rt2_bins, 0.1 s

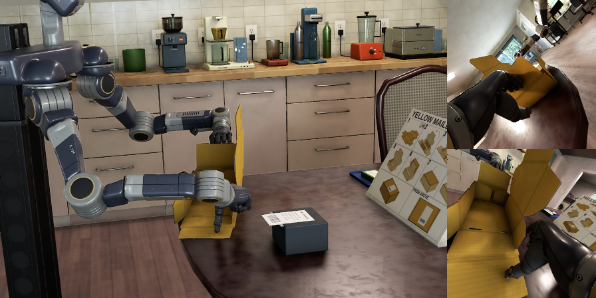R 546 -189 785, -6 43 -90, 46 82 36, 67, tips 19 -11 123, 16 98 125, 6 44 74, -10 40 66, -21 39 60. L 482 198 835, 17 -58 -80, 8 82 -57, 52, tips 16 -18 124, 21 -85 126, 4 -85 125, -12 -89 121, -28 -91 108. Base. Camera 701 -1775 1368, -10 97 -24, 99 9 -4

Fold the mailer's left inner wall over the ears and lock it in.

0 128 128 128 128 128 130 118 128 128 128 128 127 128 128 128 128 128 128 128 128 128 128 128 116 131 127 122 128 79 128 138 129 128 124 128 128 125 128 128 128 128 128 128 128 128 128 128
